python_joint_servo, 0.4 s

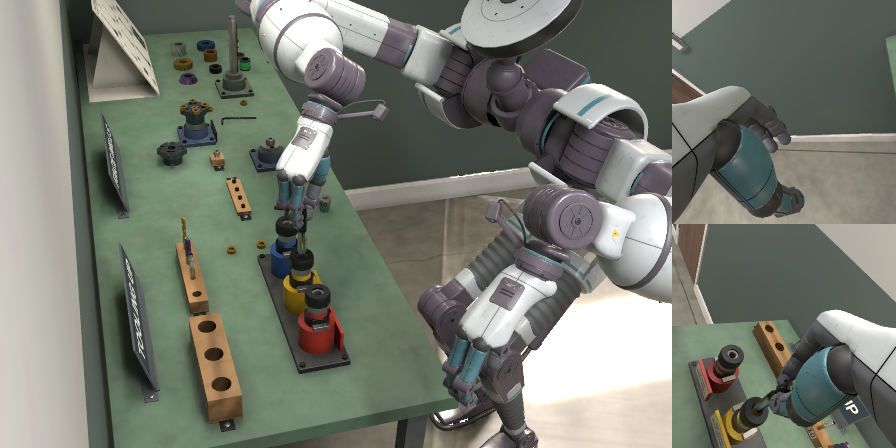R joints 151 32 -96 116 -104 67 -115, 687 70 1038, 6 3 -100, 90 43 6, 3, tips 23 40 153, 24 71 155, 9 56 78. L joints 142 86 -84 114 73 -83 44, 661 531 1035, 0 1 -100, -95 -31 0, 62, tips 21 -17 154, 34 -99 155, 9 -99 155. Torso joints 278. Camera 1293 1104 1851, -45 -69 -57, -85 53 4
right.servo_j([2.631, 0.565, -1.675, 2.024, -1.819, 1.172, -2.014])
right.gripper.move(0.003)
right.move_thumb(0.023, 0.040, 0.153)
right.move_index(0.024, 0.071, 0.155)
right.move_middle(0.009, 0.056, 0.078)
left.servo_j([2.474, 1.500, -1.467, 1.982, 1.279, -1.449, 0.769])
left.gripper.move(0.062)
left.move_thumb(0.021, -0.017, 0.154)
left.move_index(0.034, -0.099, 0.155)
left.move_middle(0.009, -0.099, 0.155)
torso.move(0.278)

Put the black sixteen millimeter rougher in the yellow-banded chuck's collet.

right.servo_j([2.623, 0.566, -1.679, 2.032, -1.834, 1.169, -2.005])
right.gripper.move(0.000)
right.move_thumb(0.024, 0.051, 0.150)
right.move_index(0.026, 0.061, 0.152)
left.move_thumb(0.021, -0.016, 0.154)
